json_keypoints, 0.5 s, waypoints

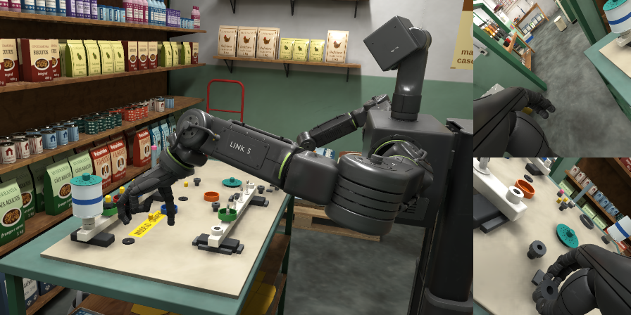R 411 -500 50, 0 0 -100, 100 -3 0, 21, tips 13 23 104, 20 56 105, 5 57 105, -8 34 54, -18 33 49. L 529 408 265, 0 0 -100, -98 -21 0, 69, tips 13 2 105, 20 -80 105, 5 -80 105, -8 -33 55, -18 -33 50. Base. Camera 207 1061 598, 23 -93 -28, -97 -25 5
{"right": {"points": [411.5, -500.0, 170.1, 390.6, -499.4, 50.2, 431.7, -500.7, 50.0], "thumb": [12.8, 23.0, 104.1], "index": [20.1, 56.1, 105.3], "middle": [5.2, 57.3, 105.0], "ring": [-8.4, 33.8, 53.9], "little": [-17.8, 32.9, 48.8]}, "left": {"points": [528.6, 408.5, 385.2, 485.2, 399.0, 265.1, 572.6, 417.5, 265.3], "thumb": [13.1, 1.8, 104.5], "index": [20.1, -80.1, 105.2], "middle": [5.1, -79.8, 105.3], "ring": [-8.0, -33.4, 55.5], "little": [-17.7, -32.6, 49.9]}, "base": [0.0, 0.0, 0.000]}

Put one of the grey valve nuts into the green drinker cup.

{"right": {"points": [437.3, -441.8, 250.1, 424.4, -442.6, 130.1, 450.4, -440.7, 130.1], "thumb": [13.7, 31.9, 102.3], "index": [19.3, 50.6, 103.6], "middle": [5.1, 52.7, 103.4], "ring": [-8.3, 33.7, 50.0], "little": [-17.3, 32.9, 45.0]}, "left": {"points": [528.3, 408.9, 384.7, 485.1, 399.5, 264.6, 572.2, 417.8, 264.8], "thumb": [13.1, 1.1, 104.5], "index": [20.0, -79.6, 105.1], "ring": [-8.1, -34.1, 54.8], "little": [-17.5, -32.6, 50.0]}}
